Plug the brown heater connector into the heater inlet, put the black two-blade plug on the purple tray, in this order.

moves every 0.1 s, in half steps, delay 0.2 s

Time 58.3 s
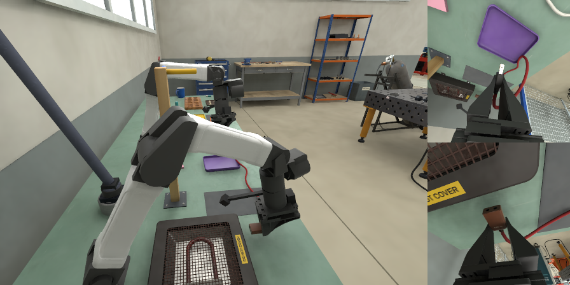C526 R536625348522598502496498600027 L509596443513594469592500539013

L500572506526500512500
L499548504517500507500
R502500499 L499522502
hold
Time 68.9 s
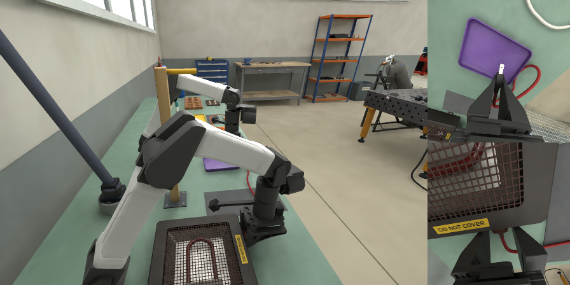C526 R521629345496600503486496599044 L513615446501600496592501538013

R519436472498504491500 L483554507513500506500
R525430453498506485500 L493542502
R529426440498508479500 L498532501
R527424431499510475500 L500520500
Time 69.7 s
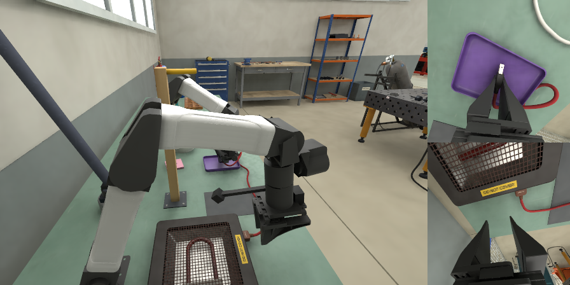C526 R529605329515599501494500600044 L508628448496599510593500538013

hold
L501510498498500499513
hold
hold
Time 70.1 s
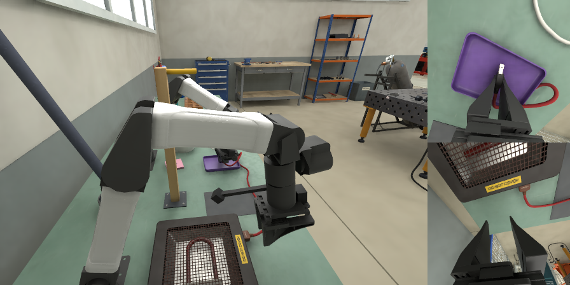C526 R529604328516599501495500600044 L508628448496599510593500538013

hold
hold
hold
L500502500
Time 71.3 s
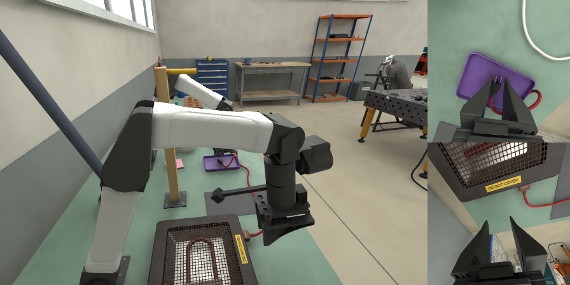C526 R529604328516599501495500600044 L504623457497600509593500538026

L465414540476500491500
L464418537476500491500
L475442526483500493500
L488472511
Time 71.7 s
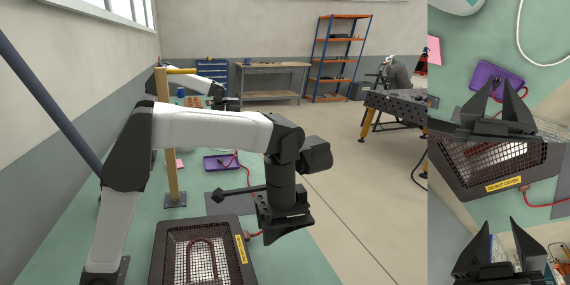C526 R529604328516599501495500600044 L499609465502600496592500538026

hold
hold
hold
hold
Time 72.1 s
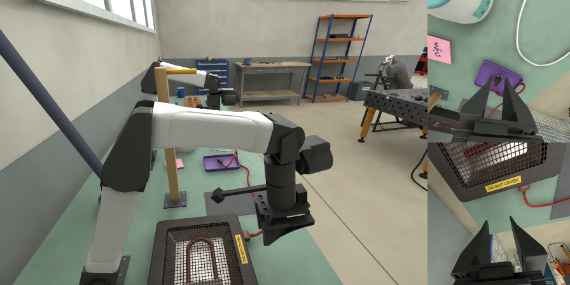C526 R529604328516599501495500600044 L497603467504599491592500538026

hold
hold
hold
hold
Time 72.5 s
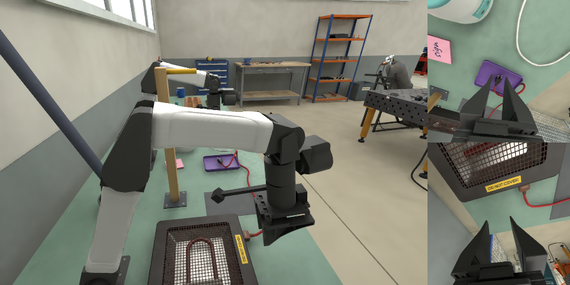C526 R529604328516599501495500600044 L497603467504599491592500538026

hold
hold
hold
hold
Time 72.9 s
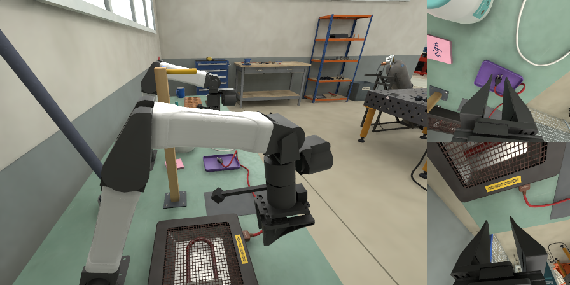C526 R529604328516599501495500600044 L497603467504599491592500538026

done
